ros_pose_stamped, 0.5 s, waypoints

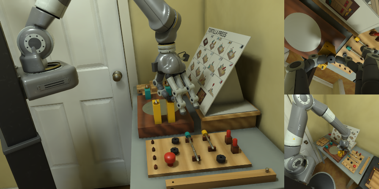R 390 -358 139, 0 0 -100, -3 -100 0, 21, tips 0 -25 158, 30 97 176, 0 20 160, -30 96 175. Base. Camera -100 -926 461, 51 78 -36, 81 -58 -11
pose: {position: {x: 0.3897, y: -0.3577, z: 0.1392}, orientation: {x: -1.000, y: 0.013, z: 0.000, w: 0.001}}
gripper: {position: 0.0210}
thumb: {thumb_x: 0.0000, thumb_y: -0.0247, thumb_z: 0.1575}
index: {index_x: 0.0303, index_y: 0.0970, index_z: 0.1758}
middle: {middle_x: 0.0000, middle_y: 0.0196, middle_z: 0.1600}
ring: {ring_x: -0.0303, ring_y: 0.0964, ring_z: 0.1753}
base: {forward: 0.0000, left: 0.0000, turn_left: 0.000}

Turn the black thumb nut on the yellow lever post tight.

pose: {position: {x: 0.3880, y: -0.3569, z: 0.1390}, orientation: {x: -0.832, y: 0.555, z: -0.001, w: 0.000}}
gripper: {position: 0.0063}
thumb: {thumb_x: 0.0000, thumb_y: -0.0201, thumb_z: 0.1555}
index: {index_x: 0.0303, index_y: 0.0947, index_z: 0.1767}
middle: {middle_x: 0.0000, middle_y: 0.0131, middle_z: 0.1564}
ring: {ring_x: -0.0303, ring_y: 0.0949, ring_z: 0.1762}
